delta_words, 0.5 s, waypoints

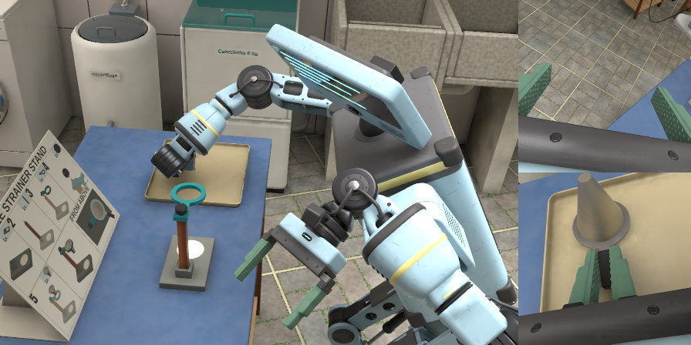R -200 1068 1493, 5 58 82, 100 1 -6, 13. L 34 700 634, -65 56 -51, -62 1 79, 110. Base. Camera 1091, 2 59 80, 100 -3 0

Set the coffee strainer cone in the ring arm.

R left 1 up 55 near 6 tipnear 7 ccw 7 tipleft 8 close 13 L right 0 B500500500
